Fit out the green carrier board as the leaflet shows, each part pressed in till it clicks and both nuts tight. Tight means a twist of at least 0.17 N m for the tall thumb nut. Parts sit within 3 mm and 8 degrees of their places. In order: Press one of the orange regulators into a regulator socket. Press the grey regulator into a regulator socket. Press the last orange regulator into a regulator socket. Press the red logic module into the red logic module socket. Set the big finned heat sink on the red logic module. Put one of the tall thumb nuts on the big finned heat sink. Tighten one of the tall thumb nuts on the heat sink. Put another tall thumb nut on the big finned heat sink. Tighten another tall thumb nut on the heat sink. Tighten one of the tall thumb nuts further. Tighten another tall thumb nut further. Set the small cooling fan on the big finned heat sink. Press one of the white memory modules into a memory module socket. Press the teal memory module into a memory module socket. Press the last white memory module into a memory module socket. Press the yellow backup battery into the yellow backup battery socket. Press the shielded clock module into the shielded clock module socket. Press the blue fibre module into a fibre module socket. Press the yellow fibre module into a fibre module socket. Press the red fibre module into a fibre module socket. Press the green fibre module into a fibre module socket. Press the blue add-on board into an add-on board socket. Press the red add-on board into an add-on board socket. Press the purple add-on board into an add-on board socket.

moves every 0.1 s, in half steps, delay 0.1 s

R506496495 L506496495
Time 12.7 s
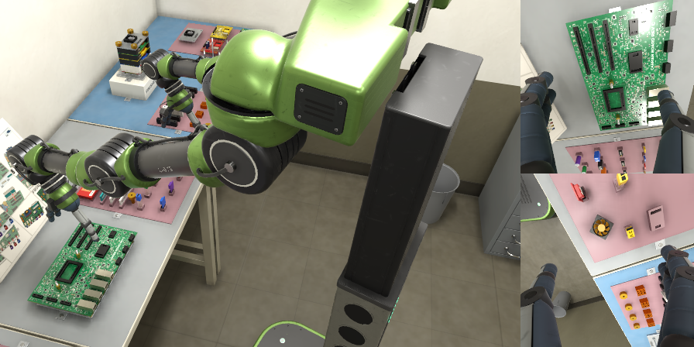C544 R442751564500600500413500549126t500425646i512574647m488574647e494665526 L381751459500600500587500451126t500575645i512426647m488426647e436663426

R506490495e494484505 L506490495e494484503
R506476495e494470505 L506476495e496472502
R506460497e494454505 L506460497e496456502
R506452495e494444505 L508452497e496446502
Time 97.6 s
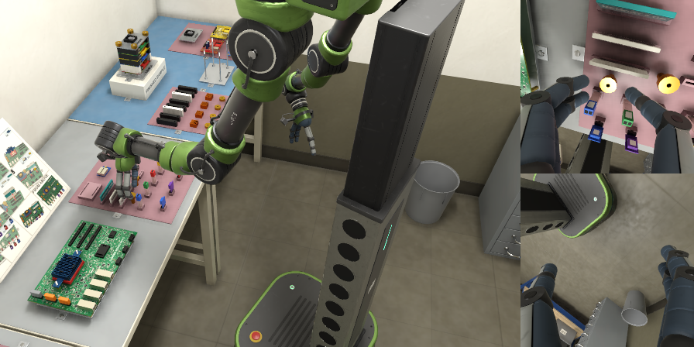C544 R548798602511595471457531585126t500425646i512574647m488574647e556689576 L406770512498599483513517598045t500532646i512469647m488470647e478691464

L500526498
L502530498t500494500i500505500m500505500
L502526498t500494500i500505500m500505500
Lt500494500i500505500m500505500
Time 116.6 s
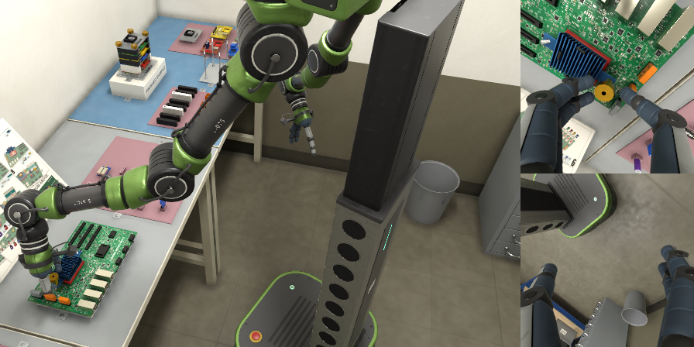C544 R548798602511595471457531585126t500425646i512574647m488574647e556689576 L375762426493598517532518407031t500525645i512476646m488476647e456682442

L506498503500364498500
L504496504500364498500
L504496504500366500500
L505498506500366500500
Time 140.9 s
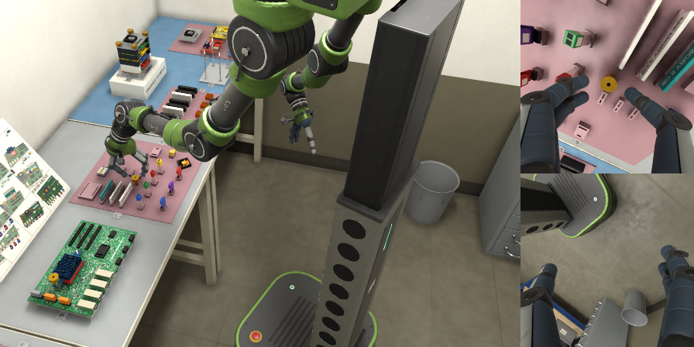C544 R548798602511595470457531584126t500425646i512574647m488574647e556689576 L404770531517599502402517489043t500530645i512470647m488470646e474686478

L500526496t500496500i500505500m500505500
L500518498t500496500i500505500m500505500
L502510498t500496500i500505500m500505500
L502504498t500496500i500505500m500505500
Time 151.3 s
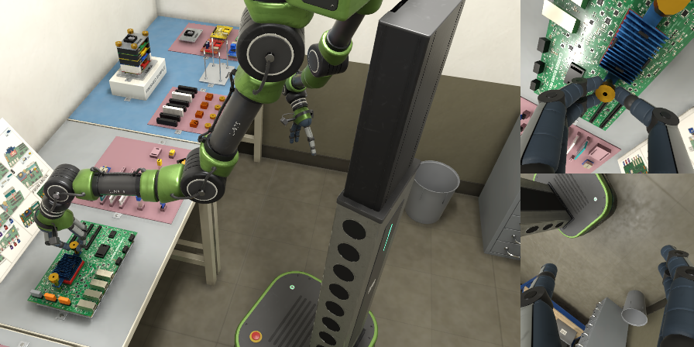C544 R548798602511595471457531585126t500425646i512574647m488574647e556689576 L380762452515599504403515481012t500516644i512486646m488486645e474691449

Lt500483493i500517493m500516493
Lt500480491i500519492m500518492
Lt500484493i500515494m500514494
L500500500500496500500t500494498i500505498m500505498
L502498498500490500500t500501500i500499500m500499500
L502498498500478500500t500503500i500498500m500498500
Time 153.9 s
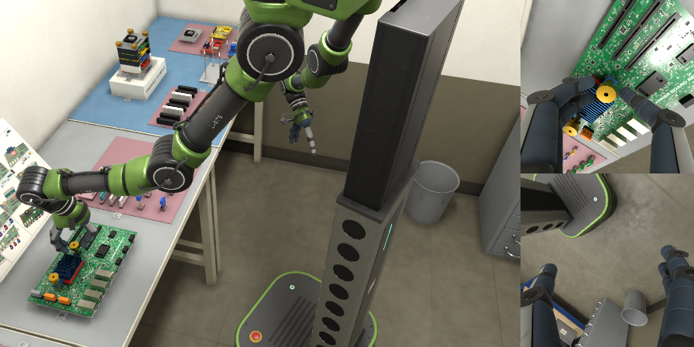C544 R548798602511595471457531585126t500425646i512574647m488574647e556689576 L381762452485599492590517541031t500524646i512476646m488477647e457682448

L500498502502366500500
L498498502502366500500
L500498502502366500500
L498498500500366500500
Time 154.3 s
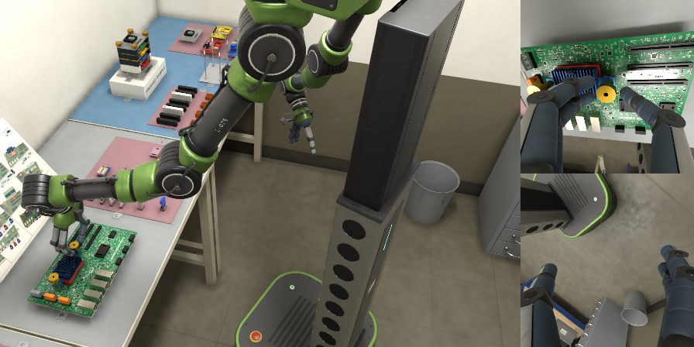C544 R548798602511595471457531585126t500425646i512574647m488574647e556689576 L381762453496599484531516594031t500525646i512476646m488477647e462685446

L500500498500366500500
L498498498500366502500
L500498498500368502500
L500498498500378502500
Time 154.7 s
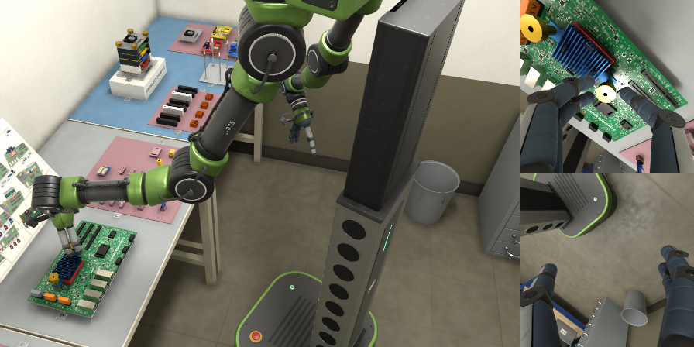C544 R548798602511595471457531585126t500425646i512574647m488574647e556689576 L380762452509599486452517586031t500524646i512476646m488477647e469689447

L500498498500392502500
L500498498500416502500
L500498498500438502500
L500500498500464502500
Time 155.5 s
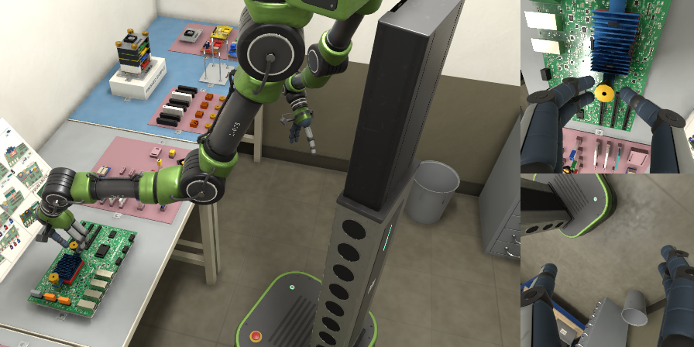C544 R548798602511595471457531585126t500425646i512574647m488574647e556689576 L380762452515599497404515523031t500525646i512476646m488477647e474691448

L502500500500502500500t500495500i500504500m500506500
L504500500500506500500
L502500500500516500500t500494500i500504501m500506500
L502498500500532500500t500494500i500504501m500506500
L502498500500558500500t500494500i500505500m500506500
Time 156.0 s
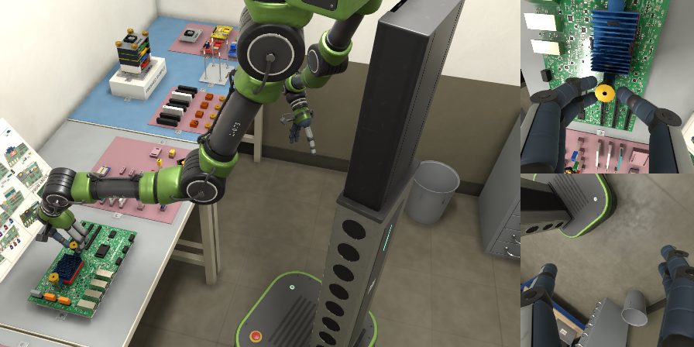C544 R548798602511595471457531585126t500425646i512574647m488574647e556689576 L380762452515599497405515526022t500520646i512480647m488482647e474691448

L504498502500582500500t500500499i500506500m500501500
L504498502500606500500t500494498i500505498m500505498
L504498502502622500500t500484493i500511495m500512495
L504498500502632500500t500479491i500514494m500515494
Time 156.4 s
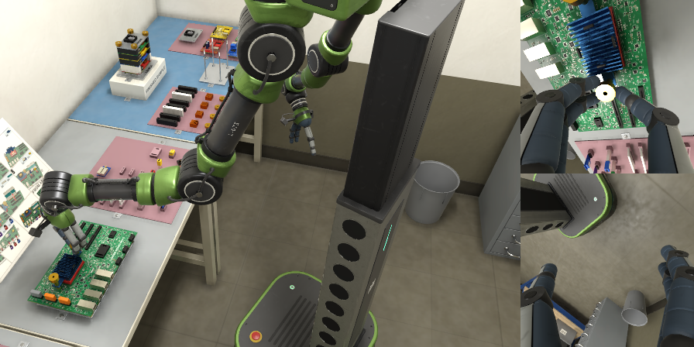C544 R548798602511595471457531585126t500425646i512574647m488574647e556689576 L380762453512599490425516564016t500518646i512483647m488485647e472690447

L506498499502636500500t500479490
L506496499500636500500t500478490i500516494m500516493
L506496497500636500500t500476488i500518493m500518492
L506496497500636500500t500475487i500519492m500520491
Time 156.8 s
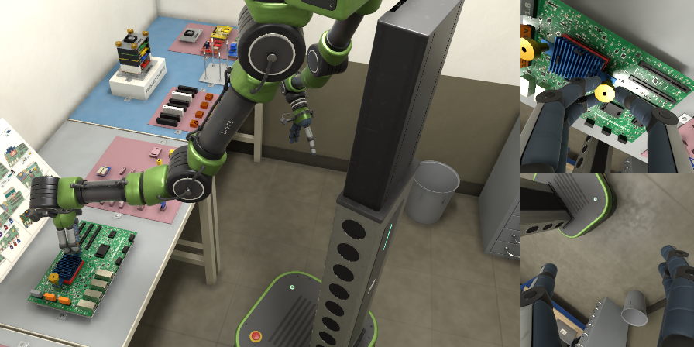C544 R548798602511595471457531585126t500425646i512574647m488574647e556689576 L381763453501599484495516599013t500515645i512484646m488486646e466687446

L504496496500636500500
L504496496500636498500
L501496494498636498500
L501496494498636500500
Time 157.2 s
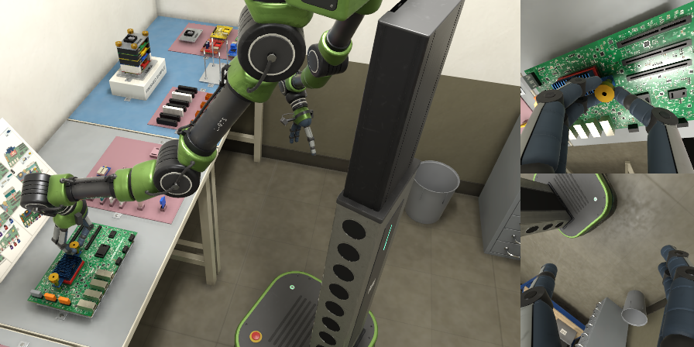C544 R548798602511595471457531585126t500425646i512574647m488574647e556689576 L381763452489599488569516570012t500515644i512484646m488486646e459684447

L501496494498636500500
L499496494498636500500
L499496494498636500500
L497496494498636500500
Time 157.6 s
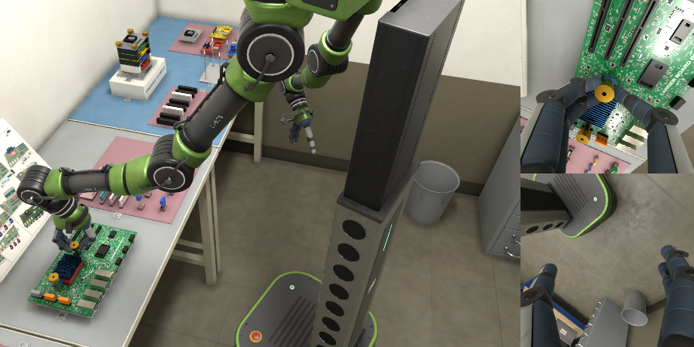C544 R548798602511595471457531585126t500425646i512574647m488574647e556689576 L382763452484599500599516497012t500515644i512484646m488486646e457682449

L498496496496638500500
L498496496496638502500
L496496498498638502500
L496496498498636502500
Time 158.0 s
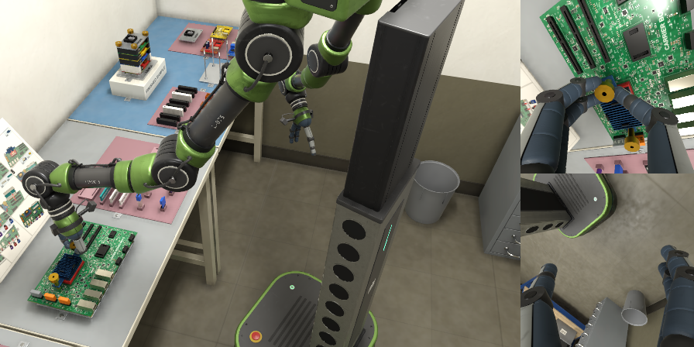C544 R547798602511595471457531585126t500425646i512574647m488574647e556689576 L381763451489599512564517425012t500515644i512484646m488486646e460684451

L496496500498636502500
L498496500498638502500
L498496502498638504500
L498496502498638504500
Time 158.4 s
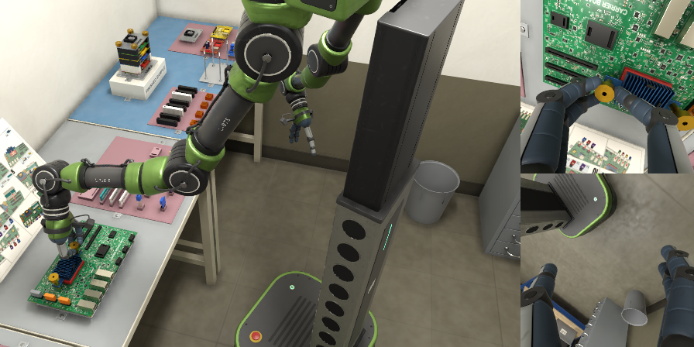C544 R547798601511595471457531585126t500425646i512574647m488574647e556689576 L380763451502598517488517402012t500515644i512485646m488486646e466688451

L500496504498634504500
L500496504498626504500
L500496504498612504500t500476488
L500496502500588504500
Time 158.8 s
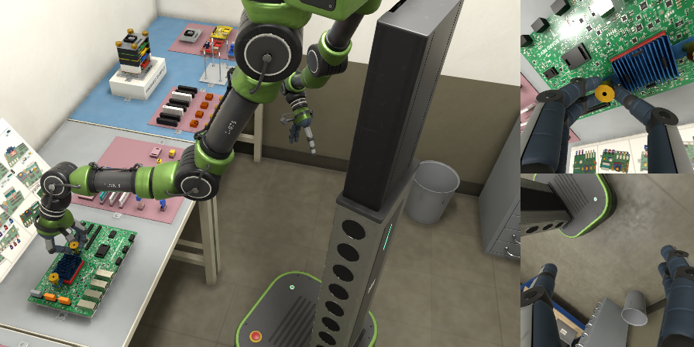C544 R547798602511595471457531585126t500425646i512574647m488574647e556689576 L380763452513599511421517441012t500515644i512485646m488487646e472690450

L502496502500562504500
L502496500500536502500
hold
hold
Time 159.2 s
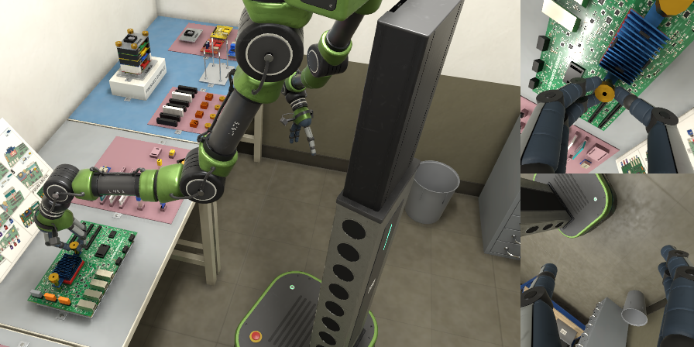C544 R548798602511595471457531585126t500425646i512574647m488574647e556689576 L380763452515599504403516480012t500515644i512485646m488487646e474691449

hold
hold
L502496498500496502500t500488495i500510496m500510496
L504496498500490502500t500499500i500501500m500501500
L504496498500476500500t500501500i500499500m500499500
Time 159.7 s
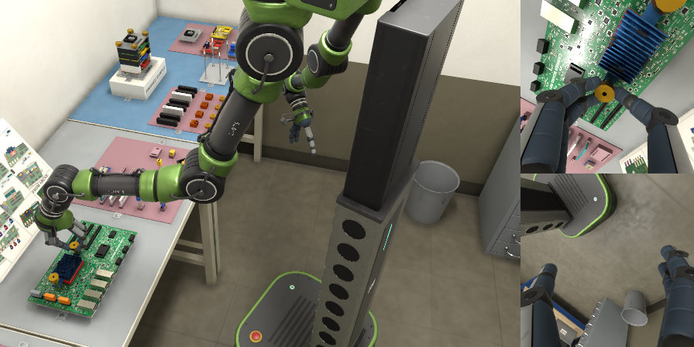C544 R548798602511595471457531585126t500425646i512574647m488574647e556689576 L380763452515599504403516481013t500516645i512484646m488486647e474691449

L502496498500460500500t500502500i500497500m500498500
L502498496500436500500t500502500i500496500m500496500
L504498496500412500500t500506500i500493500m500492500
L504498496500390500500t500507500
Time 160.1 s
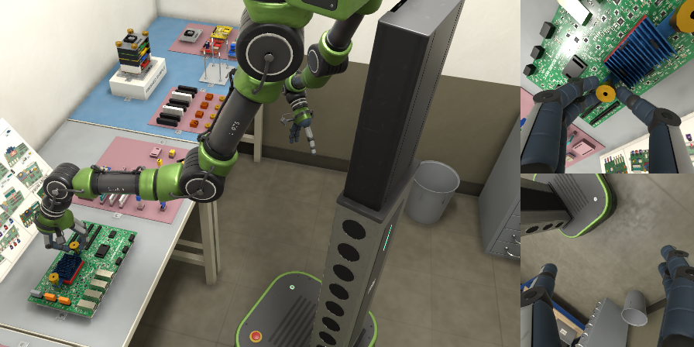C544 R548798602511595471457531585126t500425646i512574647m488574647e556689576 L380763452514599508412516455021t500519645i512481647m488482647e474691449

L504498496500376500500t500506500
L504498498500368500500t500502500i500499500
L504498498498366500500
L512500495498366498500t500498500
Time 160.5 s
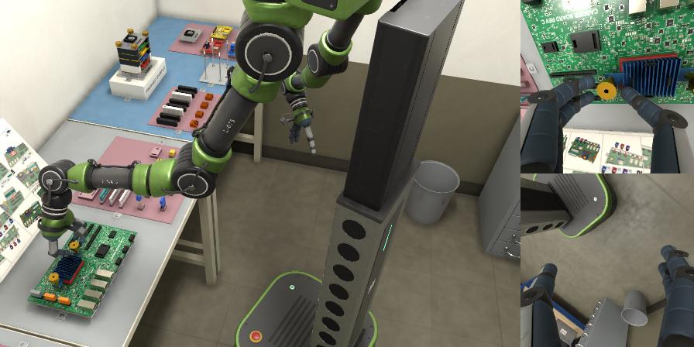C544 R547798602511595471457531585126t500425646i512574647m488574647e556689576 L379762452503599517465517408033t500527646i512476647m488477647e470689451

L521502492500364496500
L534502495501362494500t500497500
L516494499500364498500
L506496501500366498500t500501500
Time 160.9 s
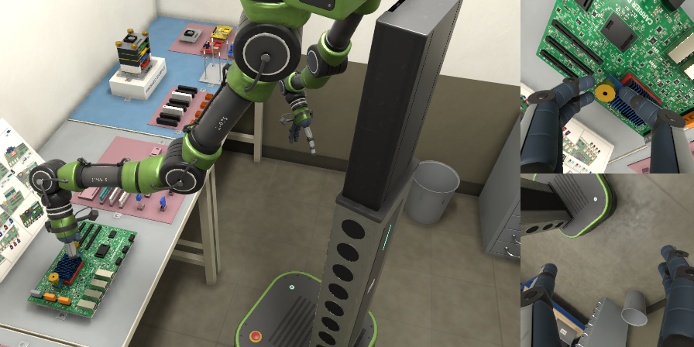C544 R548798601511595471457531584126t500425646i512574647m488574647e556689576 L381762451491599514544517412030t500524646i512476647m488476647e464686451

L500500504500366498500
L498502504500366498500
L500500504502366498500
L504498502502366500500
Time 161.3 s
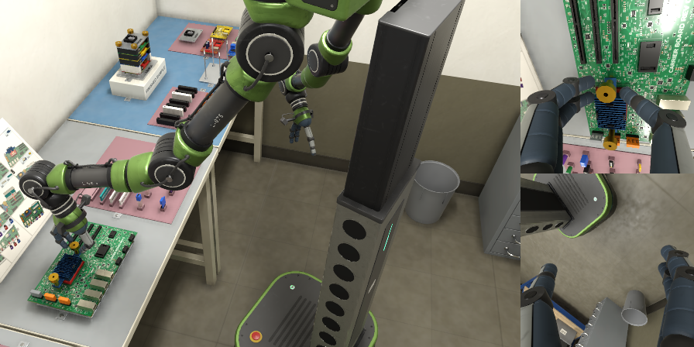C544 R547798602511595471457531585126t500425646i512574647m488574647e556689576 L381763452484599503595516472031t500525645i512476647m488476647e457682451

L504496502502366500500
L504496502500366500500
L502498502500366500500
L500500502502366500500
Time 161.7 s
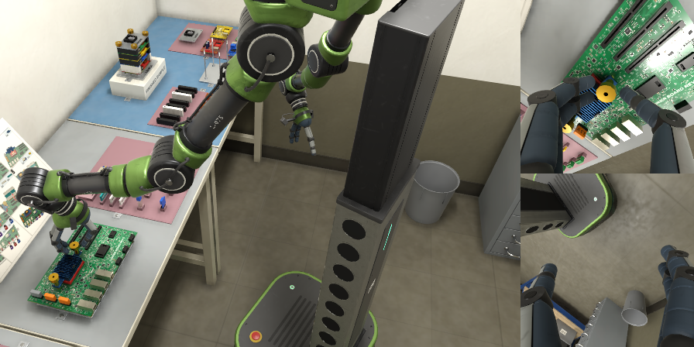C544 R548798601511595471457531585126t500425646i512574647m488574647e556689576 L381762452486599491585517550031t500525645i512476647m488476647e457682448

L498500502502364500500
L498498500502364500500
L500498500502366500500
L500498498502366500500
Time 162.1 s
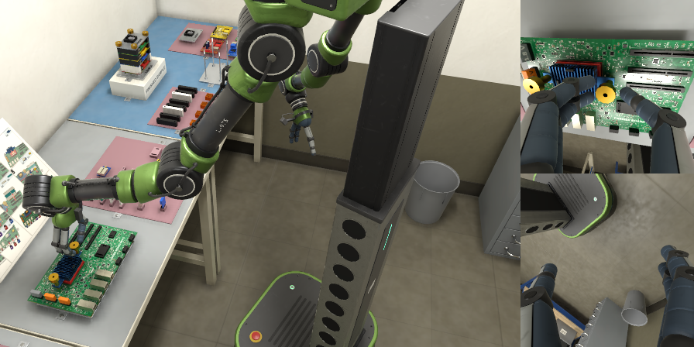C544 R547798602511595471457531585126t500425646i512574647m488574647e556689576 L380763453498599484521516596031t500525645i512476647m488476647e462685446

L500498498500366500500
L498498498500366502500
L498498498500368502500
L500500498500378502500
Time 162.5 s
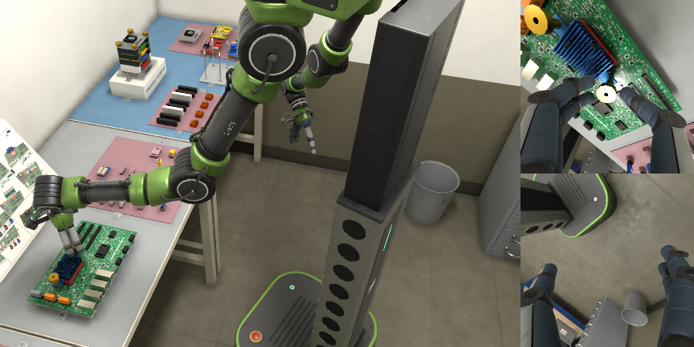C544 R548798602511595471457531585126t500425646i512574647m488574647e556689576 L380762452510599487444517581031t500525645i512476647m488476647e469689447

L500498498500392502500
L500498500500416502500
L500498500500440502500
L500498500500466502500
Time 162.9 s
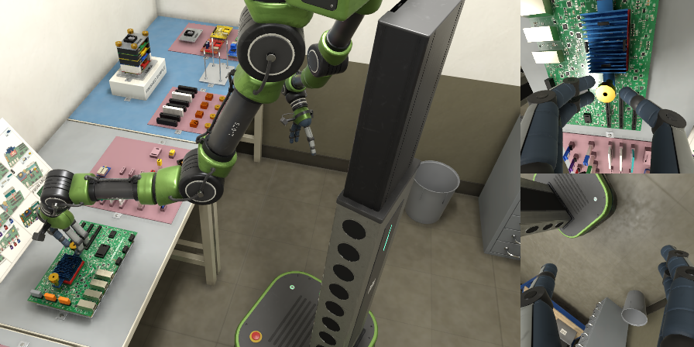C544 R548798602511595471457531585126t500425646i512574647m488574647e556689576 L380762452515599496407516533031t500525645i512476647m488476647e473691448

hold
hold
hold
L504500498500500500500
Lt500496500i500504500m500505500
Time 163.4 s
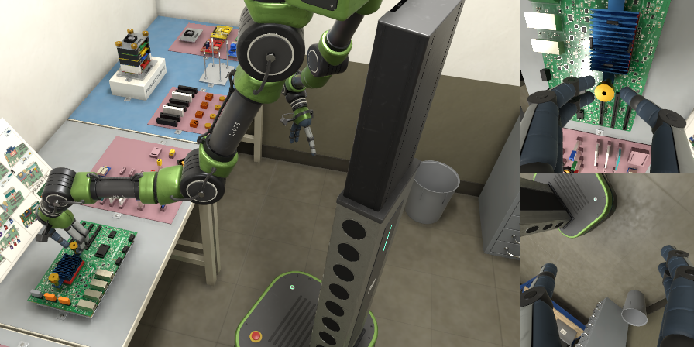C544 R548798602511595471457531585126t500425646i512574647m488574647e556689576 L380762452515599497404515523031t500525645i512476647m488476647e474691448

Lt500495500i500505500m500506500
L502498500500504500500t500495500i500505500m500506500
L502498500500516500500t500495500i500505500m500506499
L502498500500532500500t500495500i500505500m500506499
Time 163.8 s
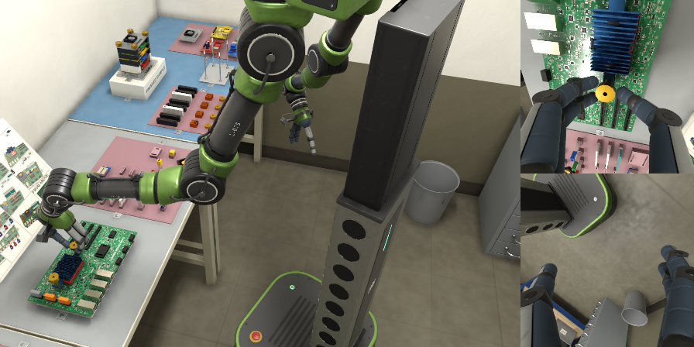C544 R548798602511595471457531585126t500425646i512574647m488574647e556689576 L380763452515599497404515525021t500520645i512481647m488482647e474691448

L502500502500556500500t500499500i500505500m500506500
L504500502500582500500t500495498i500504499m500504499
L504500502500606500500t500485493i500512495m500510495
L504498502500624500500t500476488i500518491m500516492
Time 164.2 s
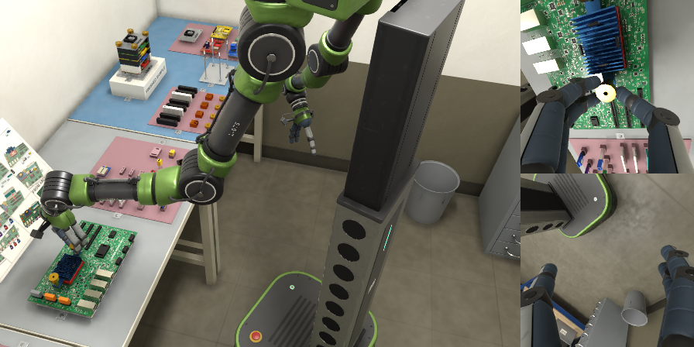C544 R548798602511595471457531585126t500425646i512574647m488574647e556689576 L380763452513599491420516558015t500518645i512484647m488486647e473691447

L504498502502632500500t500475487i500519491m500517492
L504496500502636500500t500476488i500519492
L506496499502636500500
L506496497500636500500t500477489
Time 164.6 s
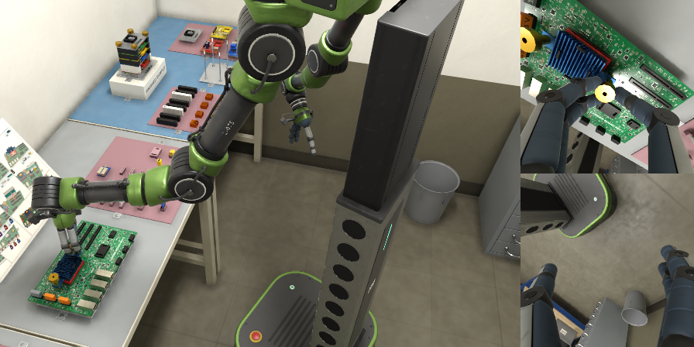C544 R548798602511595471457531585126t500425646i512574647m488574647e556689576 L381763453503599484485516598012t500515644i512485646m488487646e468688446

L504496498500636500500
L504496498500636498500
L504496496500636498500
L504496496498636498500
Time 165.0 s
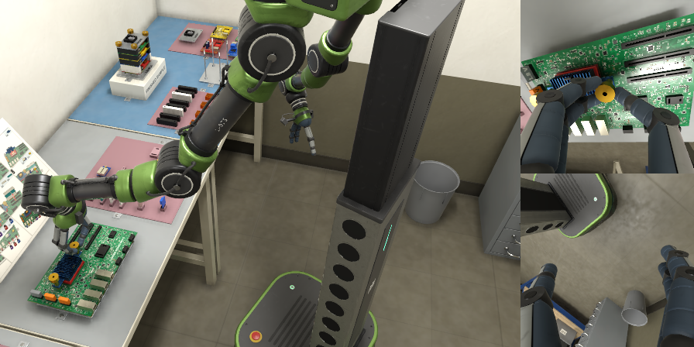C544 R548798602511595471457531585126t500425646i512574647m488574647e556689576 L381763452490599487562516577012t500515644i512485646m488487646e461685447

L504496496498636500500
L502496496498636500500
L502496496498636500500
L500496496498636498500
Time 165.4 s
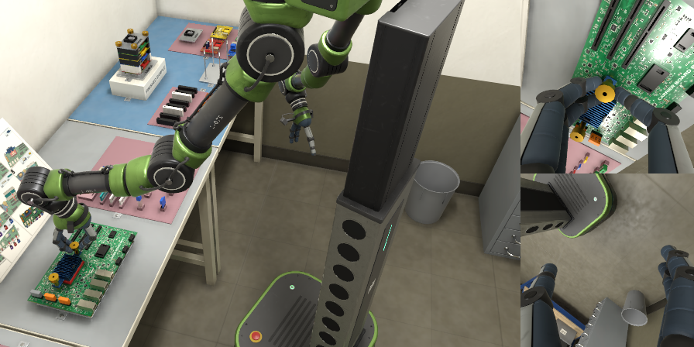C544 R547798602511595471457531585126t500425646i512574647m488574647e556689576 L381763452483599498598517507012t500515644i512485646m488487646e457682449

L500496496498636500500
L500496496498638500500
L500496496498638502500
L498496498496638502500
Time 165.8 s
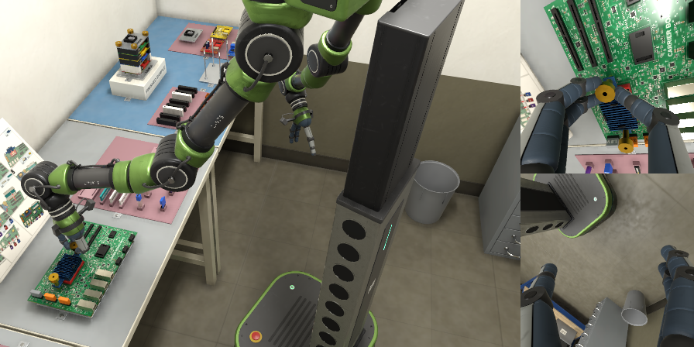C544 R547798602511595471457531585126t500425646i512574647m488574647e556689576 L381763451488599512572517432012t500515644i512485646m488487646e459683451

L498496498496636502500
L498496500496636502500
L498496500498636502500
L498496500498638502500
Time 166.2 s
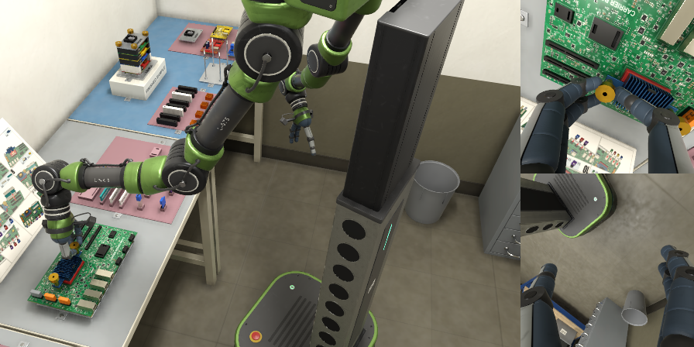C544 R547798602511595471457531585126t500425646i512574647m488574647e556689576 L380763451500599517499517401012t500516644i512485646m488487646e465687452

L498496502498638502500
L500496502498636504500i500520491
L500496502500626504500
L500496502500612504500
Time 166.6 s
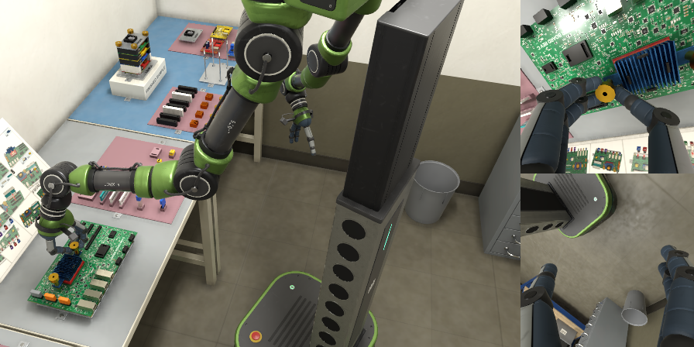C544 R547798602511595471457531585126t500425646i512574647m488574647e556689576 L380763452512599512426517434012t500516644i512485646m488487646e471690450

L500496502500586504500
L502496500500562504500
L502496500500534502500
L502496498500516502500
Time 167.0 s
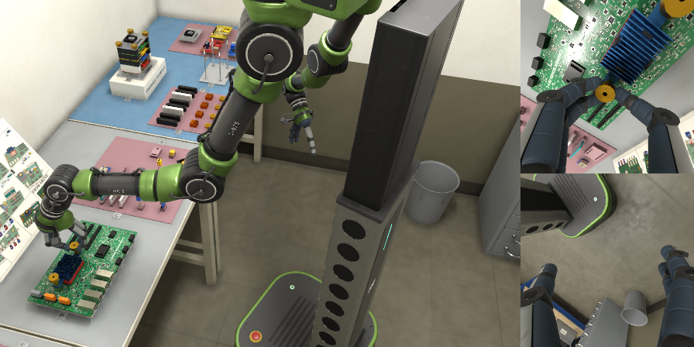C544 R548798602511595471457531585126t500425646i512574647m488574647e556689576 L380763452515599505404516478012t500516644i512485646m488487646e474691449

hold
L502496498
hold
Lt500483493i500515494m500513495
L502496498500496500500t500494498i500505498m500505498
L502496498500490500500t500501500i500499500m500499500
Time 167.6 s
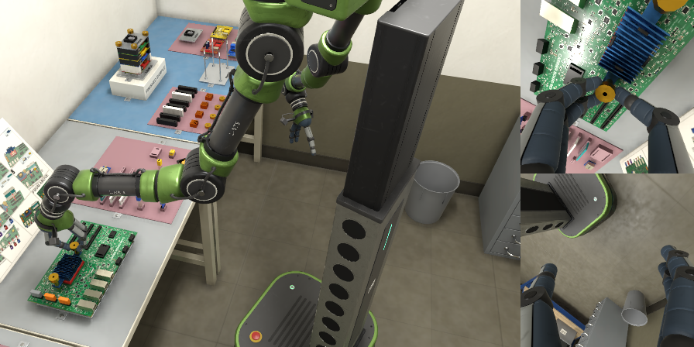C544 R548798602511595471457531585126t500425646i512574647m488574647e556689576 L380763452515599504403516482012t500516644i512485646m488487646e474691449

L502496498500476500500t500502500i500498500m500498500
L502496496500460500500t500502500i500497500m500497500
L502496496500436500500t500503500i500496500m500496500
L504498496500412500500t500506500i500494500m500492500
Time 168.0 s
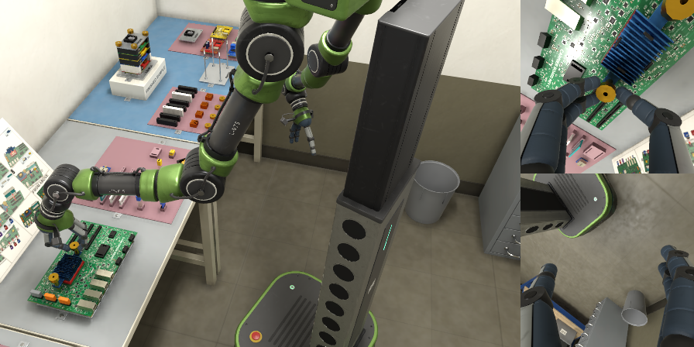C544 R548798602511595471457531585126t500425646i512574647m488574647e556689576 L380763452515599506406516470018t500519645i512482646m488484646e474691449

L504498496500390500500t500507500
L504498496500376500500t500503501
L504498498498368500500
L504498498498366500500
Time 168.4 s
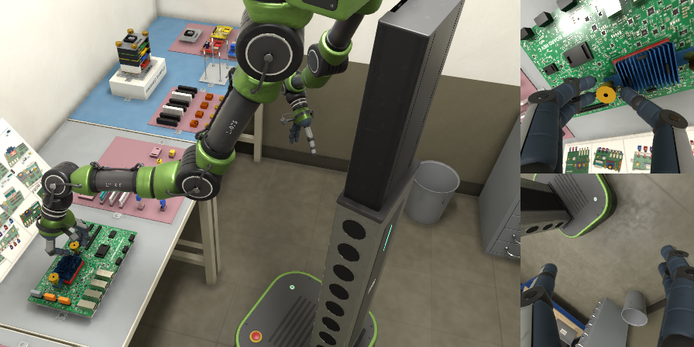C544 R548798602511595471457531585126t500425646i512574647m488574647e556689576 L381763451509599514440517422031t500525645i512477646m488477646e471690450

L512502495498366498500
L522502494500364496500
L534502495501362494500t500497499
L518496498500364498500t500501500
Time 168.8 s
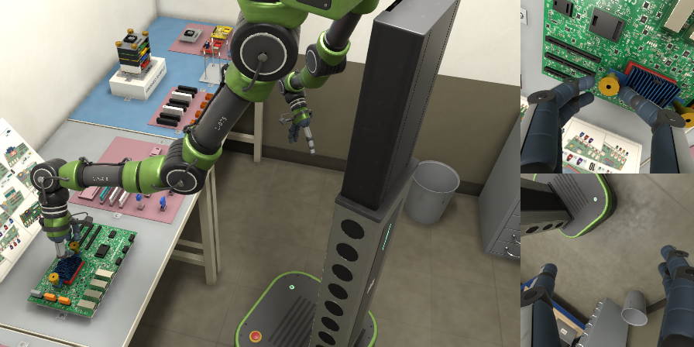C544 R547798602511595471457531584126t500425646i512574647m488574647e556689576 L379763452496599516515516402029t500523645i512477646m488476646e465687452

L506498501500366498500t500501500
L500500504500366498500
L498500504500366498500
L500500502502366500500
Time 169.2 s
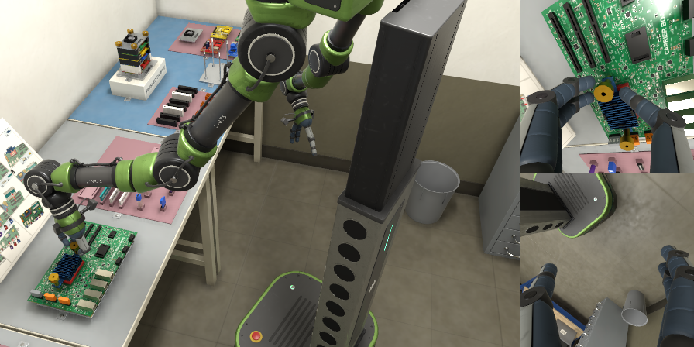C544 R548798602511595471457531585126t500425646i512574647m488574647e556689576 L382763452485599508582517445030t500524645i512477646m488476646e459683451

L504498502502366500500
L506496501502366500500
L504496502502366500500
L502498502502366500500
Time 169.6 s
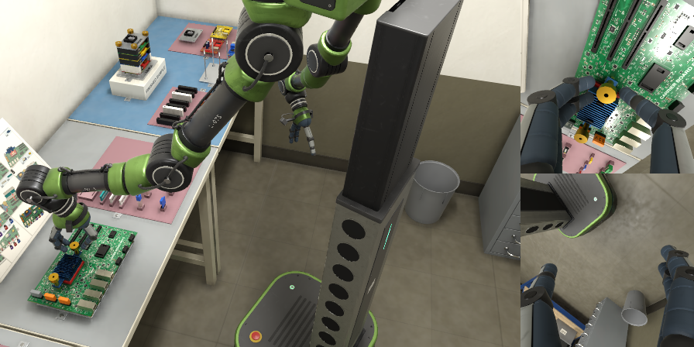C544 R547798602511595471457531584126t500425646i512574647m488574647e556689576 L381763452484599495596517522031t500524645i512477646m488476646e457682449

L498500502502366500500
L498500502502366498500
L498498500502366500500
L500498500502366500500
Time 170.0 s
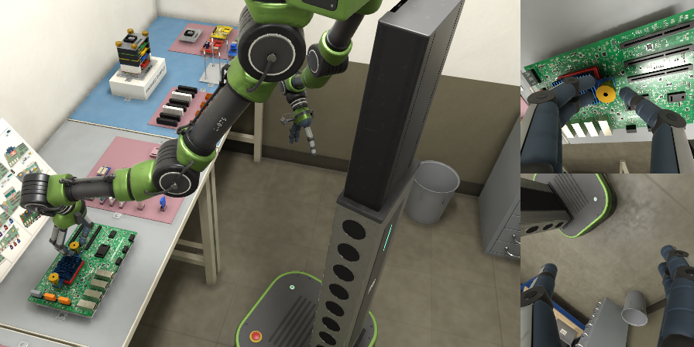C544 R548798602511595471457531585126t500425646i512574647m488574647e556689576 L381763452493599485550516585031t500524645i512477646m488476646e460684447

L500498500500366500500
L500498498500366500500
L500498498500366500500
L498498498500368502500
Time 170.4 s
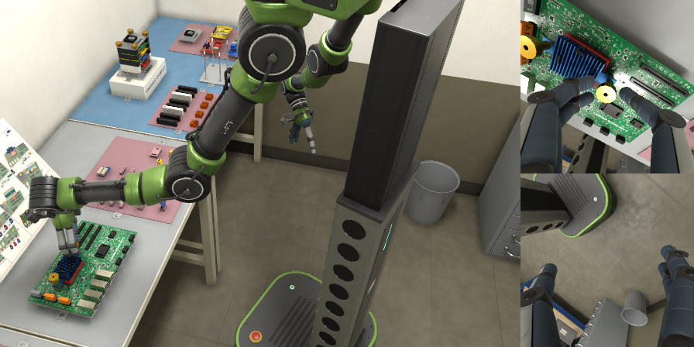C544 R548798602511595471457531585126t500425646i512574647m488574647e556689576 L380763452506599485471516594031t500524645i512477646m488476646e467688446

L498498498500376502500
L498498498500390502500
L500498500502414502500
L502498500500440502500
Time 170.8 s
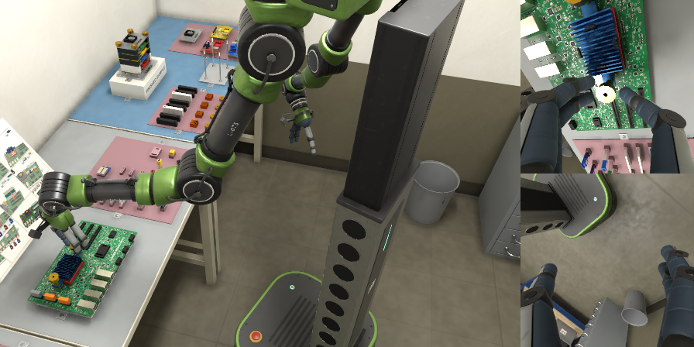C544 R548798602511595471457531585126t500425646i512574647m488574647e556689576 L380763452515599493414517548031t500524645i512477646m488476646e472690447

L502498500500466502500
hold
hold
hold
